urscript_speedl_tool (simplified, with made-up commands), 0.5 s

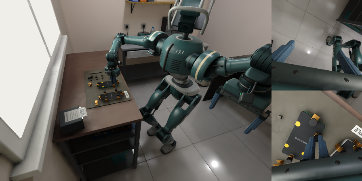R -154 592 851, 0 100 2, 90 1 -44, 10. L 329 331 288, 0 100 0, -54 0 84, 110. Base. Camera 649, 2 62 78, 100 -4 0

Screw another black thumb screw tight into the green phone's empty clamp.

right: speedl(in_tool([0.003, -0.002, 0.019, 0.00, 0.01, 1.01]), a=5)
right: rq_move(232)
left: speedl(in_tool([0.000, 0.000, 0.000, 0.00, 0.00, 0.00]), a=5)
left: rq_move(0)
set_base([0.000, 0.000, 0.000])
